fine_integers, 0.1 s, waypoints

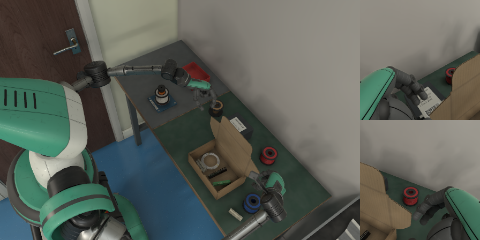R 630 -304 216, -7 50 -86, 98 21 5, 27, tips 15 25 124, 24 68 125, 6 68 125, -10 40 66, -22 39 60. L 622 57 246, 5 -48 -88, -98 16 -15, 27, tips 15 -26 124, 24 -68 125, 6 -68 126, -10 -40 66, -22 -39 59. Base. Camera 154 -591 1235, 28 52 -81, 89 -46 1
63032,-30422,21611,-16939,-21159,-5136,2728,1494,2545,12386,2367,6751,12536,643,6794,12537,-994,4025,6634,-2155,3874,5958,62250,5686,24614,17794,-21667,6071,2669,1474,-2590,12437,2387,-6767,12530,603,-6751,12561,-1003,-3994,6601,-2168,-3865,5924,0,0,0

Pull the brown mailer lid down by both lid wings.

64193,-29599,21536,-17190,-20465,-5359,2685,1507,2473,12381,2365,6755,12534,640,6723,12445,-996,4030,6635,-2130,3867,5960,62838,5404,23798,18299,-20575,6202,2645,1483,-2567,12440,2377,-6728,12525,600,-6729,12559,-1007,-3984,6601,-2118,-3873,5882,4,-29,3
